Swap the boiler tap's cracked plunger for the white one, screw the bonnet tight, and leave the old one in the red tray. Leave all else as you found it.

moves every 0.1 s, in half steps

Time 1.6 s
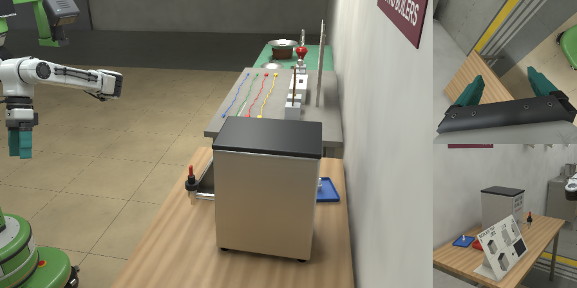C526 R356626492497592460433528569094e399602580

hold
B503505506
B509516520
B515528535
B519536545
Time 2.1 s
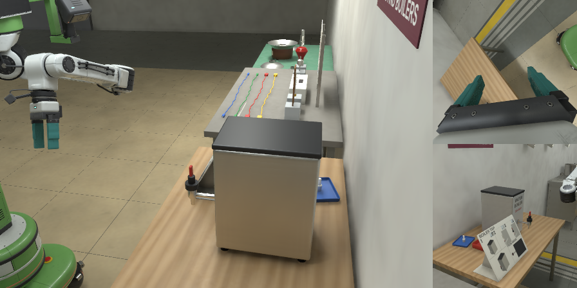C526 R373626508501592460428528563094e406602595

B520537547
B517531540
B510520525
hold
hold
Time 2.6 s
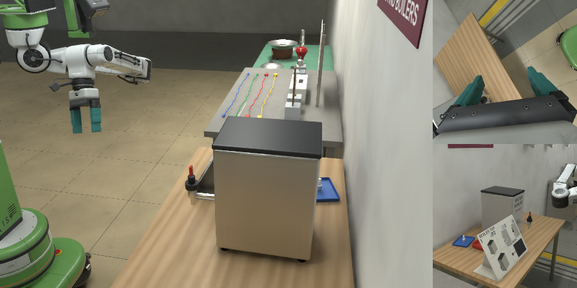C526 R391626530504592460422528556094e418602625

hold
hold
hold
hold
R516502502503520492500 B500500500
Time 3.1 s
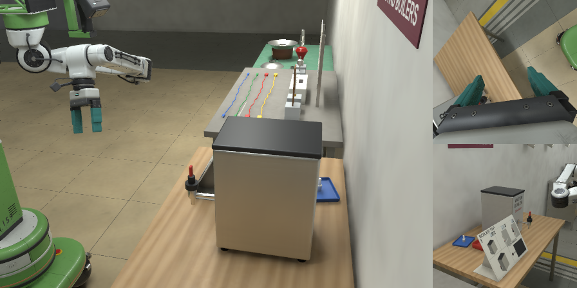C526 R392626531504592461423528557094e418602625

R537506505508540483496
R554510509511556478500
R562510508513568476493
R566512510513574474500e500478514
R565514508513574474493e502478514
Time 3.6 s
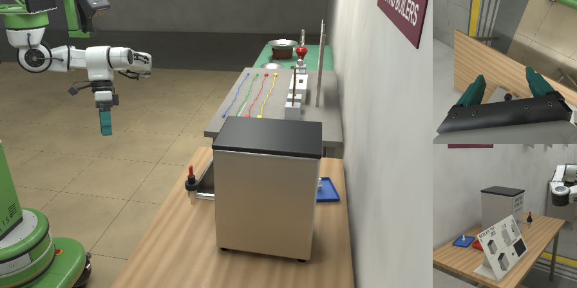C526 R407629533503595469475531592084e418599629

R564514508513574476500e503480506
R564516508513576478497e504480500
R564518508512576480500e504484498
R564518508512576480497e504486498
R564518508512578482500e505486491
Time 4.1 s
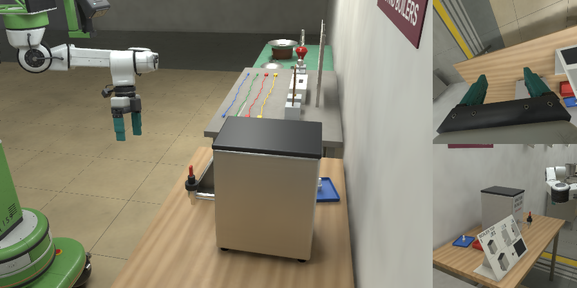C526 R425634535502597478546519587078e419594629

R564520508512578482500e506484485
R564522508512578484500
R564522508512578486495
R563522506513578488500
R563524506511578491497e507488477
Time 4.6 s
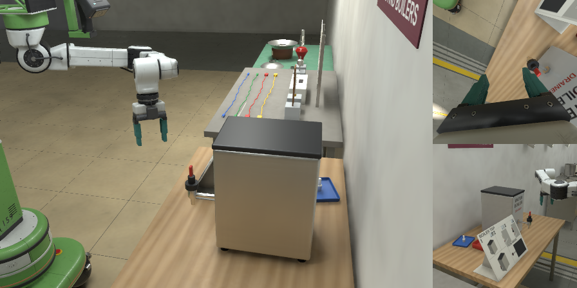C526 R442640537501599488594504535070e420591624

R563526506511578491500e507490475
R563526506511578493497e508494467
R563526506511578495500e508492465
R561526506510576497500e507492463
R551524506508564497500
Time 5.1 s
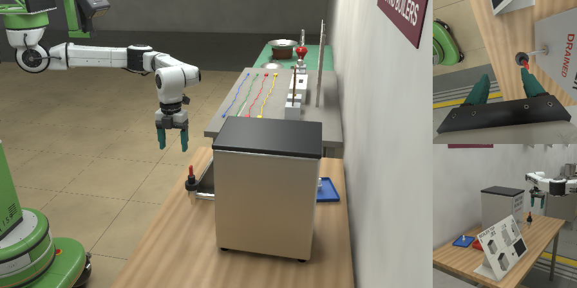C526 R459647539499600498594500466067e422589616

R539518505506548497500
R521510503504528498500
hold
hold
hold
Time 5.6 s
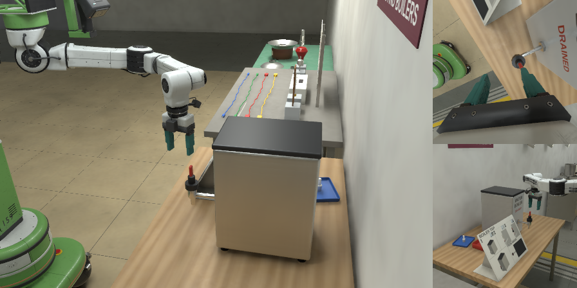C526 R462649540500600500587500450067e423589612

R512510486
R525524473
R530534466
R530536468
R525542475
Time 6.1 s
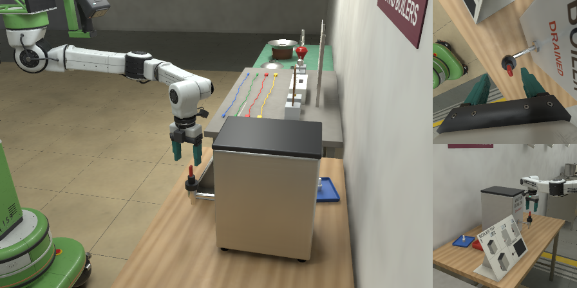C526 R469657533500600500587500450067e423592602

R516550482
R507554491
R502554498e497522488
R500552500
R500552500
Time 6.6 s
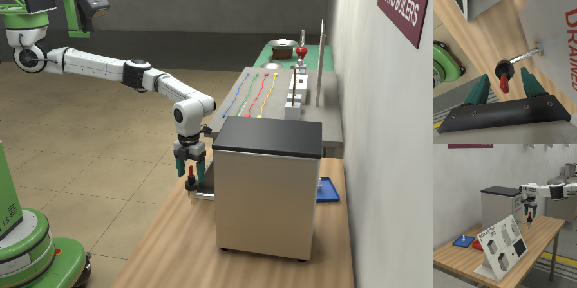C526 R471672531500600500587500451067e422599597

R500550500
R498542500
R500524500
hold
R500500500
hold
